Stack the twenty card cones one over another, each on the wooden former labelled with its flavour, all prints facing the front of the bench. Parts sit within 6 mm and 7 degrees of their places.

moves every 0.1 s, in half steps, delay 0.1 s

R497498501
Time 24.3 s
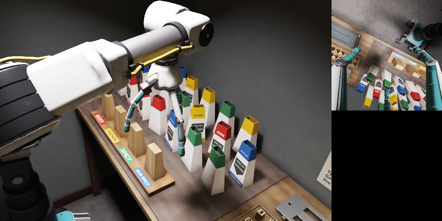C535 R502620397500600500452500587175t500404700i583548700m417548700e450552324

B502504501
B506514503
B511528506
B515541509
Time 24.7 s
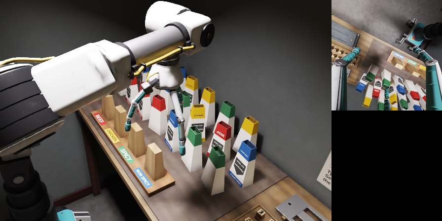C535 R502621400500600501451499587175t500404700i583548700m417548700e451552327

R490492517 B519551511
B522557512
B523557512
B521553512
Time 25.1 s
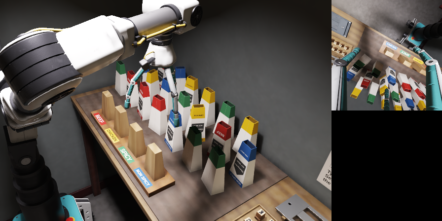C535 R498620430500600500448500585175t500404700i583548700m417548700e450550352

B518546511
B514536509
B510524506
B505510502
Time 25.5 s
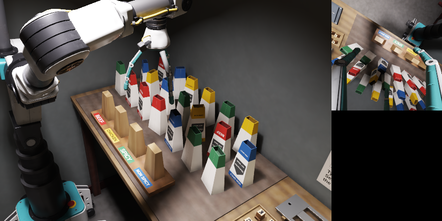C535 R495620454500600499446501584175t500404700i583548700m417548700e449552375

hold
hold
hold
hold
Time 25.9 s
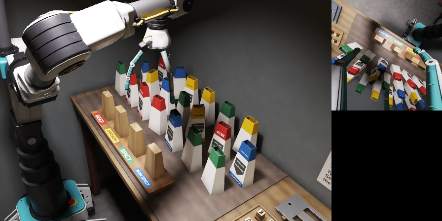C535 R496620453500600500446500584175t500404700i583548700m417548700e449553377

hold
hold
hold
hold
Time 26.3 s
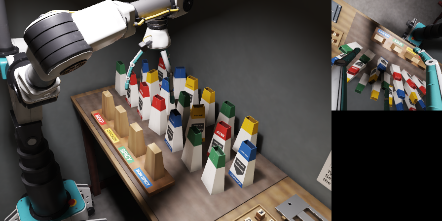C535 R495620454500600500446500584175t500404700i583548700m417548700e449552378

hold
hold
R497494501t500505500i496498500m504498500
R496492502t500510500i491495500m509495500
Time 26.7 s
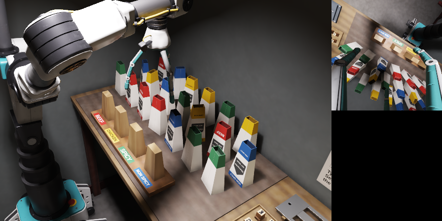C535 R495620454500600500446500584175t500404700i583548700m417548700e449552378

Rt500512500i490494500m510494500
Rt500511500i491495500m509494500
R497496501t500511500i491495500m509495500
Rt500511500i491495500m510495500
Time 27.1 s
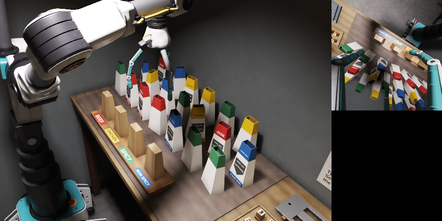C535 R495619454500600500446500584151t500419700i571541700m429541700e449552378

Rt500511500i491495500m510495500
Rt500511500i491494500m510494500
Rt500511500i490494500m509494500
Rt500511500i490494500m510494500
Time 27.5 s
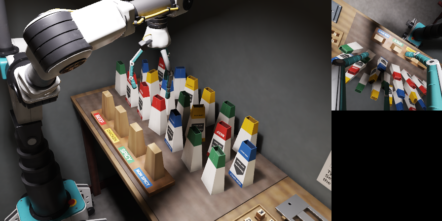C535 R495619454500600500446500584123t500433700i559534700m442534700e449552378

R495496501t500511500i490495500m510494500
R492496502t500511500i490495500m510494500
Rt500512500i490494500m510494500
R493496503t500512500i490494500m510494500
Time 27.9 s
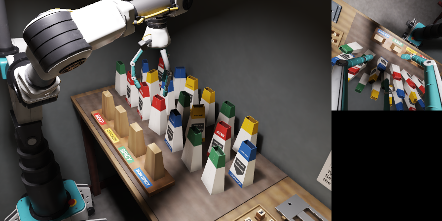C535 R495619454500600500446500584094t500448700i547527700m454526700e449552378

Rt500510500i490494500m509495500
Rt500504499i495497499m505497499
Rt500501500i499500500m501500500
Rt500501500i499499500m501500500
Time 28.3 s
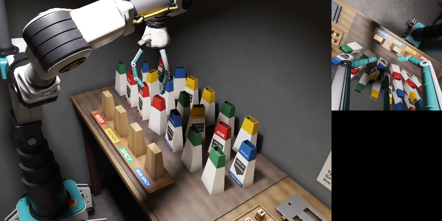C535 R495619455500600500446500584072t500459700i537521700m463521700e449551378

Rt500500501i499500500
R497498501t500502500i496498500m504498500
Rt500500499i499499500m501499500e503502495
Rt500501500i499499500e505498496
Re506492494
Re506488494
R497500501e506484494
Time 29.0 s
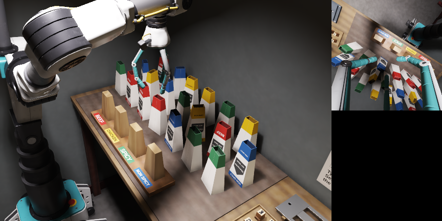C535 R495619455500600500446500584068t500459700i535520699m465520700e449550378

Re506480494
Re507478492
Re507474492
Re509472493
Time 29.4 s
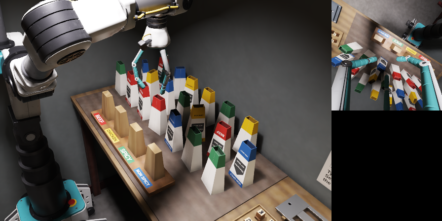C535 R495619455500600500446500584068t500460700i535520699m465520700e449547378

Re510468492
Re511466493
Re511464493
Re513462494
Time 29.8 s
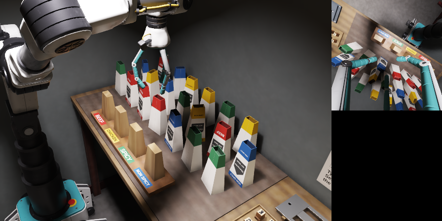C535 R495619455500600500446500584068t500460700i535520699m465520700e451541377

Re513460494
Re515458495
Re514458497
Re514460497
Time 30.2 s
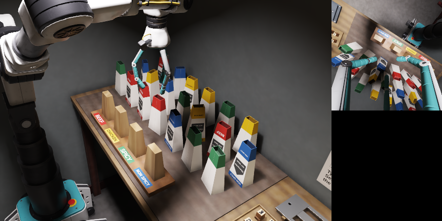C535 R495619455500600500446500584068t500460700i535520699m465520700e452534377

Re514462497
Re514464497
Re515464498
Re515464498
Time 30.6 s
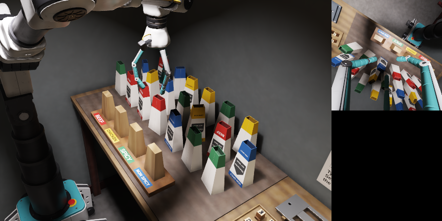C535 R495619455500600500446500584068t500460700i535520699m465520700e454526378

Re517464499
Re517464499
R495496501e517464499
Re518464501
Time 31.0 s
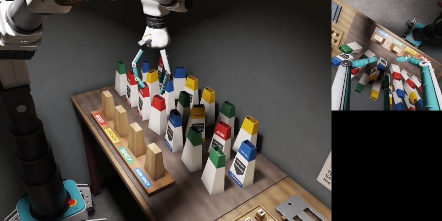C535 R495619455500600500446500584068t500460700i535520699m465520700e457520379

Re518464501
Re520464502
Re520464502
Re519466504
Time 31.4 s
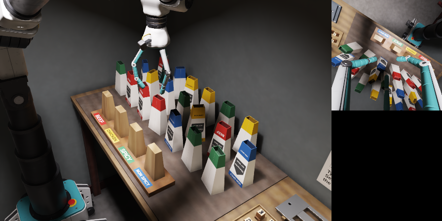C535 R495619455500600500446500584068t500460700i535520699m465520700e460513380

Re515472502
Re513478501
Re510484499
R497494501e508488498
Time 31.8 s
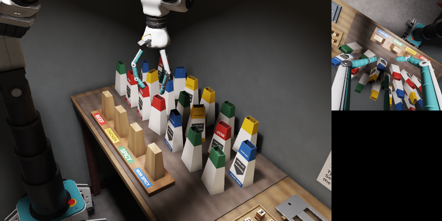C535 R495619455500600500446500584068t500460700i535520699m465520700e463507382

Re507492497
hold
hold
hold
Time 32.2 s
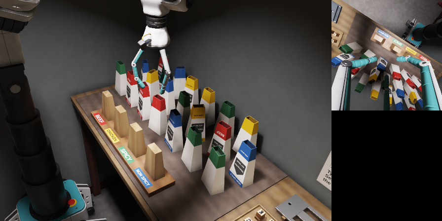C535 R495619455500600500446500584068t500460700i535520699m465520700e464504382

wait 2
R498496496
R501496491
R503494479499502497500
R507492469499504497500
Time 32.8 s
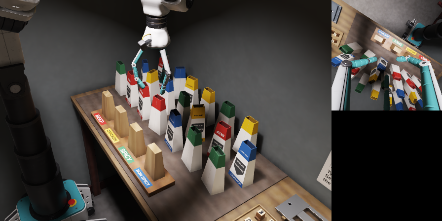C535 R495619454500600500446500584068t500460700i535520699m465520700e464505382

R507492457499506497500
R508494449e475534441
R509496442501506498500e470544433
R507500439e469556428
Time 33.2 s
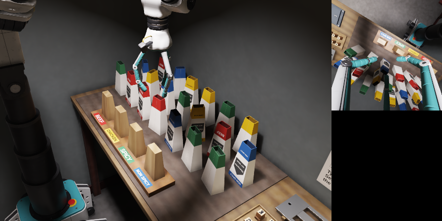C535 R497618448501600500448501585068t500460700i535520699m465520700e460507376

R504506439501504498500e467566427
R499512443502502501500e468574429
R495518450e472582434
R491524460502498504500e477592442
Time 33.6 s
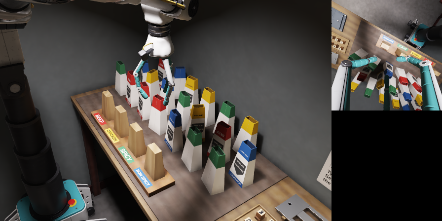C535 R498620437501600502450499586068t500460700i535520699m465520700e456516365

R487530471502496504500e483602450
R486536485502492504500e490608459
R484540500502488504500e497608470
R486540515502484504500e508612484
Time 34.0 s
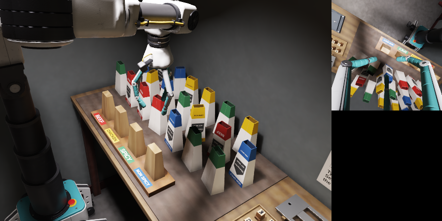C535 R497624433499600503448497586068t500460700i535520699m465520700e452530356

R487540530502482504500e516606496
R489536542501478503500e523600509
R489530549499476502500e531590519
R490524555498474499500e536578529
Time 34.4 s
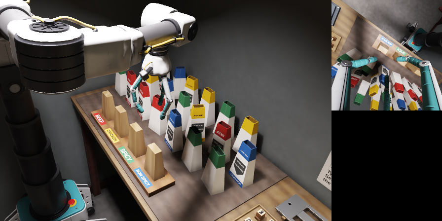C535 R495630435497600505441494580068t500460700i535520699m465520700e454548355

R493518559498476499500e538564534
R495512560498476496500e538550537
R497508559498476496500e540542543
R499504553496476495500e536534540
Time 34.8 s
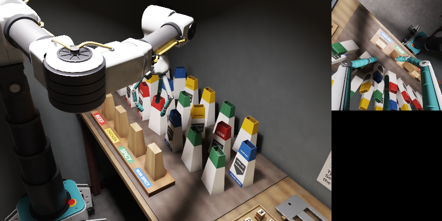C535 R494635445497600503429495571068t500460700i535520699m465520700e461560360

R499500548496478495500e533528538
R499496541496482495500e526520530
R499496532496486495500e521512524
R500496523498490496500
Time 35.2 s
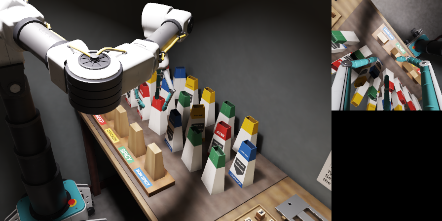C535 R495635452499600501422498562068t500460700i535520699m465520700e467566367

R498496515
hold
R497496505
hold
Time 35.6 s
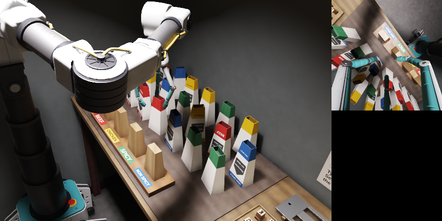C535 R495635454500600500420500559068t500460700i535520699m465520700e469567370

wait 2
R508508510
R522520522
R541540541
R558554556
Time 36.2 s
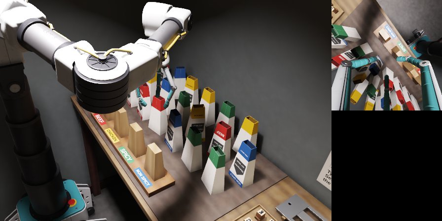C535 R496636456500600500420500559068t500460700i535520699m465520700e470569371

R567564563
R571566568
R569564564
R562560560
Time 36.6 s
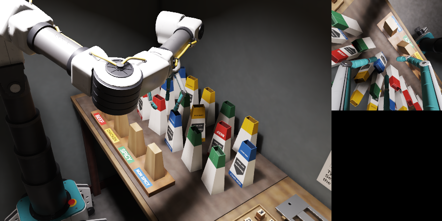C535 R506645465499600500420499559068t500460700i535520699m465520700e475577382

R548548548
R535534535
R520518521
hold
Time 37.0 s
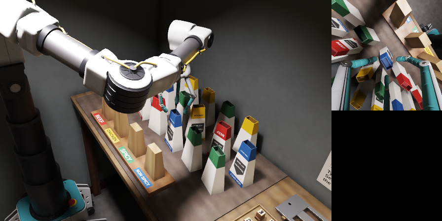C535 R515654473499600500420499559068t500460700i535520699m465520700e479583392

hold
hold
hold
R496526502t500503500i498499500m503499500
R495550501t500509500i493496500m507496500
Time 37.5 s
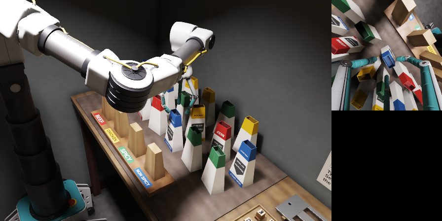C535 R517655474500600500420500559068t500460700i535520699m465520700e479583393

R495560501t500513500i490494500m511494500
R496548500t500513500i490494500m510494500
R497528501t500506500i490495500m509494500
Rt500505500i496498500m505497500
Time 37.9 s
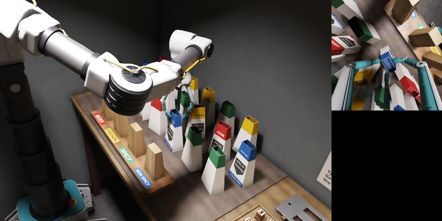C535 R516663474500600500420500559045t500473700i526515700m475515700e478586394

Ri499500500m501499500
Rt500506498i494497498m505498498
R497500501t500505498i492495498m506497498
R498496499t500506498i490494497m507496498
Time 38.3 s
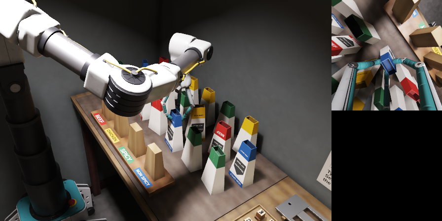C535 R516665474500600500420500559038t500477700i523514700m478512700e478587394

R494474494i491494498m506498499
R492448486498498499500i492495498m505500499
R484416472t500503500i494495499m504502500
R476394455500494500500m503502500
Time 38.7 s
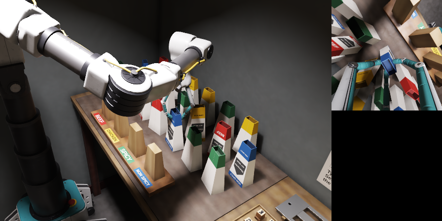C535 R516664474500600500420500559033t500479699i522514699m481509699e478586393

R470382440500492500500t500502500
R465380430500490500500
R463382426499490502500t500503499i493496498m503499499
R463382426499490502500i494496498m502499499
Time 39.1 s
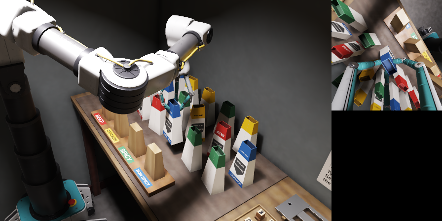C535 R513648467500600500418500557034t500479699i523514700m481511699e476578384

R464382425499490502500t500502499i495496498m501500499
R463386422499490502500
R458398414499488502500t500503499i494495498m503500499
R453418407499488502500
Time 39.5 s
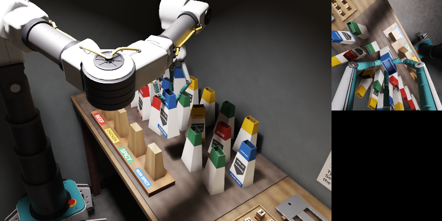C535 R508628453500600500414500552034t500479699i523514700m481510698e471567373

R452464401499490502500
R451506403499492502500
R458530419
R469534439
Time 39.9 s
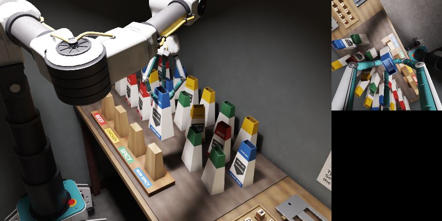C535 R501620438500600500412500547034t500479699i523514700m481510698e461556360

R481522465
hold
R494502494
hold
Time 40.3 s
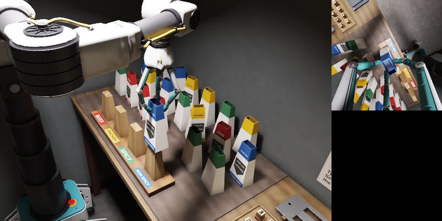C535 R497624430499600500411500546034t500479699i523514700m481510698e453549354

Rm504501500
hold
R496502502
R496522502499498502500
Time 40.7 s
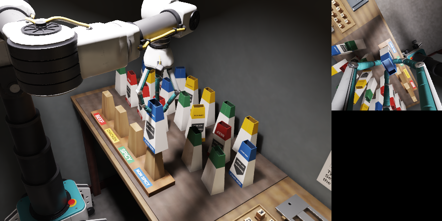C535 R497624430499600500411500546034t500479699i523514700m482510699e453548354

R496548502498496503500m502499499
R496578502
R496602502
R496616502
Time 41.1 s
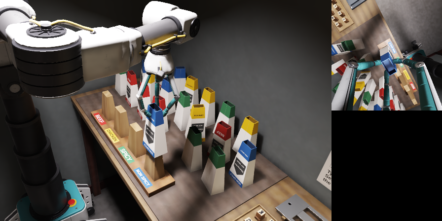C535 R497631430498600499411499545033t500479699i523514700m481510699e454550355

R496622502
R497610501
R496594500
R495568501
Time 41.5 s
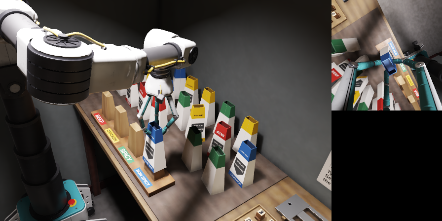C535 R497649430497600498410498544033t500479699i523514700m481510698e456555356

R497546501
R496524502
hold
hold
